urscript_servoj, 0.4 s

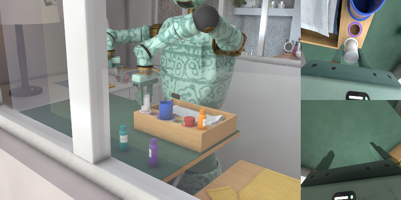R joints 88 51 -80 121 127 -118 54, 404 -209 150, 0 0 -100, -82 57 0, 110. L joints 121 20 -124 111 126 -71 17, 413 83 123, -1 0 -100, 99 14 -1, 40. Torso joints 348. Base. Camera 1199 1058 517, -61 -73 -30, -77 64 1
servoj([1.5326, 0.8950, -1.3899, 2.1182, 2.2197, -2.0583, 0.9369]) # right
rq_move(1) # right
servoj([2.1137, 0.3521, -2.1619, 1.9306, 2.1956, -1.2346, 0.2903]) # left
rq_move(161) # left
set_torso([0.348])
set_base([0.000, 0.000, 0.0000])

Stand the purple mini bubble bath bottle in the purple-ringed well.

servoj([2.1207, 0.3538, -2.1579, 1.9326, 2.2053, -1.2410, 0.2882]) # left
rq_move(135) # left
